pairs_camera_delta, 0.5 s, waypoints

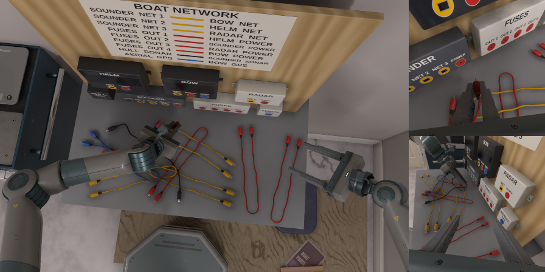R 290 67 1017, -68 -31 66, 55 -82 18, 78. L -106 -34 1220, 31 -38 87, 88 47 -10, 15. Base. Camera 1271, 0 -21 -98

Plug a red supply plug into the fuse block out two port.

R: position x=+0 y=+0 z=-1 | L: position x=+130 y=-11 z=-19 rotation rx=+4.8 ry=-3.1 rz=-21.1 grip=-15 | base forward=+0 left=+0 turn_left=+0.0
